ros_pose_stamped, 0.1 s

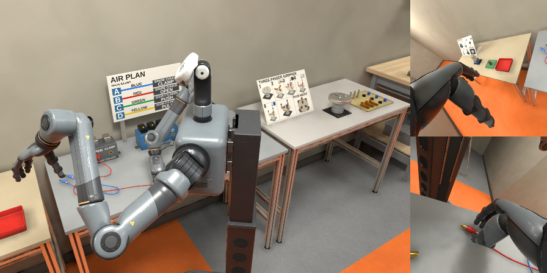R 282 -224 29, -5 -1 -100, -25 97 0, 21, tips 16 28 123, 25 66 125, 6 65 124, -13 40 67. L 516 277 443, 0 0 -100, -100 0 0, 96, tips 17 13 122, 29 -106 123, 6 -107 125, -18 -107 121. Base. Camera -78 1034 1075, 10 -85 -52, -99 -11 0
right_pose: {position: {x: 0.2821, y: -0.2238, z: 0.0288}, orientation: {x: 0.124, y: -0.992, z: 0.004, w: 0.026}}
right_gripper: {position: 0.0208}
right_thumb: {thumb_x: 0.0165, thumb_y: 0.0282, thumb_z: 0.1233}
right_index: {index_x: 0.0252, index_y: 0.0656, index_z: 0.1246}
right_middle: {middle_x: 0.0056, middle_y: 0.0654, middle_z: 0.1244}
right_ring: {ring_x: -0.0131, ring_y: 0.0400, ring_z: 0.0667}
left_pose: {position: {x: 0.5157, y: 0.2768, z: 0.4433}, orientation: {x: 0.707, y: -0.707, z: 0.000, w: 0.000}}
left_gripper: {position: 0.0960}
left_thumb: {thumb_x: 0.0169, thumb_y: 0.0127, thumb_z: 0.1220}
left_index: {index_x: 0.0291, index_y: -0.1060, index_z: 0.1235}
left_middle: {middle_x: 0.0056, middle_y: -0.1069, middle_z: 0.1246}
left_ring: {ring_x: -0.0180, ring_y: -0.1070, ring_z: 0.1210}
base: {forward: 0.0000, left: 0.0000, turn_left: 0.000}

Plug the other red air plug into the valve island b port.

right_pose: {position: {x: 0.2802, y: -0.2242, z: 0.0177}, orientation: {x: 0.124, y: -0.992, z: 0.004, w: 0.027}}
right_thumb: {thumb_x: 0.0165, thumb_y: 0.0277, thumb_z: 0.1235}
right_index: {index_x: 0.0251, index_y: 0.0660, index_z: 0.1245}
right_middle: {middle_x: 0.0056, middle_y: 0.0658, middle_z: 0.1245}
right_ring: {ring_x: -0.0133, ring_y: 0.0400, ring_z: 0.0661}
left_pose: {position: {x: 0.5160, y: 0.2769, z: 0.4432}, orientation: {x: 0.707, y: -0.707, z: 0.000, w: 0.000}}
base: {forward: -0.0001, left: 0.0000, turn_left: 0.000}
